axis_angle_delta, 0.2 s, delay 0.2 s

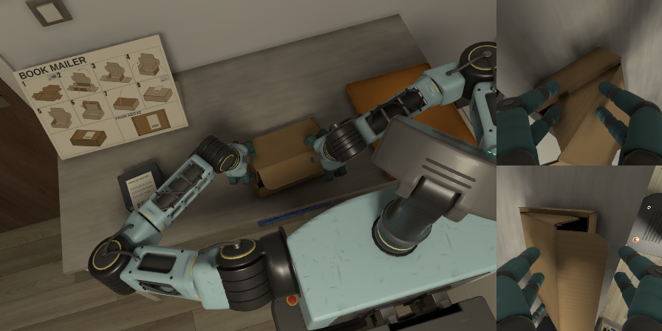R 365 -21 1027, 34 5 -94, -93 -15 -34, 92, tips 18 -54 131, 19 54 131, -19 54 131, -19 -54 131. L 425 174 989, 26 -30 -92, 88 -31 35, 44, tips 18 30 131, 19 -30 131, -19 -31 131, -19 30 131. Base. Camera -66 210 1977, 44 -4 -90, -26 -96 -9

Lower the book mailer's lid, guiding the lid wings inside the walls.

right position: -0.3 4.4 -2.7; rotation: 0.03 -0.08 -1.00 3.3; gripper: 9.2; thumb: 0.0 0.0 0.0; index: 0.0 0.0 0.0; middle: 0.0 0.0 0.0; ring: 0.0 0.0 0.0
left position: 3.5 2.3 2.5; rotation: 0.55 0.14 0.82 4.8; thumb: 0.0 0.0 0.0; index: 0.0 0.0 0.0; middle: 0.0 0.0 0.0; ring: 0.0 -0.4 -0.1
base: 0.0 0.0 0.0
